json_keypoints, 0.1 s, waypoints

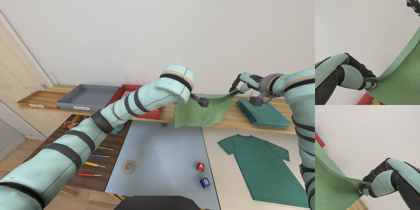R 435 -301 564, 45 1 -89, 89 9 45, 0, tips 12 31 105, 17 42 105, 4 41 106. L 440 -97 564, 45 -11 -89, -85 27 -46, 0, tips 13 -31 106, 19 -43 106, 7 -41 107. Base. Head 0 40. Camera 82 -2 794, 76 0 -65, 0 -100 0
{"right": {"points": [380.2, -302.7, 670.9, 425.8, -302.2, 559.5, 443.5, -300.3, 568.5], "thumb": [12.3, 30.6, 105.4], "index": [17.1, 41.6, 105.3], "middle": [4.4, 41.2, 105.6]}, "left": {"points": [387.0, -83.7, 670.2, 432.0, -94.1, 559.0, 449.0, -99.5, 568.2], "thumb": [12.9, -31.3, 106.1], "index": [19.1, -43.1, 105.9], "middle": [6.9, -41.3, 106.8]}, "base": [0.0, 0.0, 0.000], "head": [0.000, 0.700]}

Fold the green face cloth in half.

{"right": {"points": [378.4, -302.6, 668.8, 426.5, -302.0, 558.4, 444.0, -300.1, 567.8], "thumb": [14.8, 55.3, 95.4], "index": [16.1, 25.8, 98.6], "middle": [4.4, 35.1, 101.4]}, "left": {"points": [387.0, -83.8, 670.2, 431.9, -94.2, 559.0, 448.9, -99.6, 568.1], "thumb": [15.4, -58.0, 94.1], "index": [15.9, -27.7, 99.0], "middle": [3.9, -31.0, 101.0]}, "base": [-0.3, -0.1, 0.000], "head": [0.017, 0.684]}
